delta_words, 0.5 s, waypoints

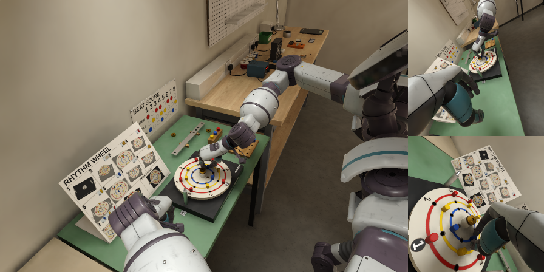R -12 842 910, -12 93 34, -99 -10 -6, 1, tips 22 43 153, 24 73 155, 9 55 83. L -146 708 482, -1 100 0, -5 0 -100, 42, tips 22 -27 153, 34 -89 154, 9 -89 154. Base. Camera 923, -2 60 80, 100 4 0

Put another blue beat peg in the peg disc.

R right 0 open 2t500499500i500501500m500500499 L right 0t500500500i500500500m500499500 B500500500
